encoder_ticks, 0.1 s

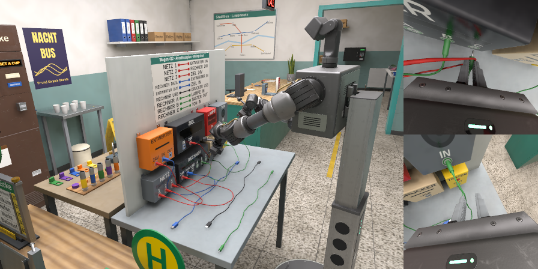R joints 37 17 -34 99 3 -98 24, 659 -245 1111, 59 -27 -76, -7 -95 29, 23. L joints 54 3 -66 48 -40 -43 110, 687 43 919, 46 -11 -88, 18 -96 21, 10. Torso joints 935. Base. Camera -303 1312 1622, 61 -73 -32, -77 -64 -3
2464,2244,1661,3177,2083,937,2325,23,2664,2083,1303,2593,1594,1556,3302,10,935,0,0,2048

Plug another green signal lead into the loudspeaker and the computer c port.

2464,2243,1663,3176,2083,938,2323,23,2674,2069,1303,2546,1606,1581,3279,0,935,0,0,2048
